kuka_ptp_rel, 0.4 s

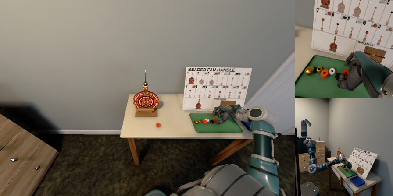R joints -20 36 66 97 64 -82 0, 301 -592 30, 24 34 -91, 82 -58 0, 18, tips 17 24 107, 17 69 108, 7 45 63, -10 43 56, -22 42 51. Torso joints 528. Base. Head -25 42. Camera 126 -41 557, 67 -31 -67, -42 -91 0

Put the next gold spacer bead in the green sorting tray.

PTP_REL {A1 3.33, A2 2.32, A3 -6.44, A4 11.56, A5 -2.34, A6 -3.64, A7 13.57}
GRIP(19.9)
SET_thumb({thumb_x -0.1, thumb_y 0.9, thumb_z 0.2})
SET_middle({middle_x 0.0, middle_y -0.4, middle_z 7.5})
SET_ring({ring_x 0.2, ring_y -1.3, ring_z 5.5})
SET_little({little_x -0.7, little_y -0.8, little_z 4.0})
